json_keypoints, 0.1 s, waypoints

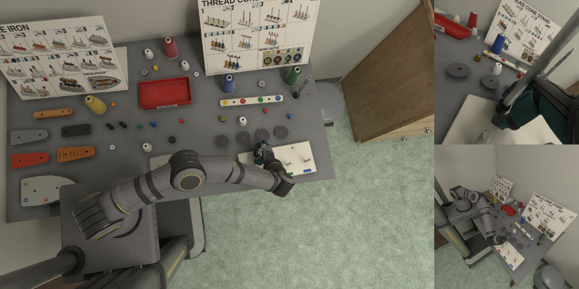R 200 -486 38, 12 27 -95, 95 -31 3, 38, tips 13 14 104, 18 65 105, 3 65 105. Base. Camera 48 -312 1095, 19 -3 -98, -15 -99 0
{"arm": {"points": [185.5, -518.9, 152.3, 172.4, -477.3, 36.8, 228.0, -495.4, 38.8], "thumb": [12.6, 14.1, 103.9], "index": [18.1, 65.0, 105.4], "middle": [2.8, 65.3, 104.8]}, "base": [0.0, 0.0, 0.000]}

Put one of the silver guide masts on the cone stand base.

{"arm": {"points": [187.8, -520.1, 208.9, 175.2, -479.0, 93.1, 230.7, -497.0, 95.4], "thumb": [12.7, 13.9, 103.9], "index": [18.0, 64.5, 105.3], "middle": [2.8, 65.8, 104.7]}, "base": [0.2, 0.4, 0.000]}
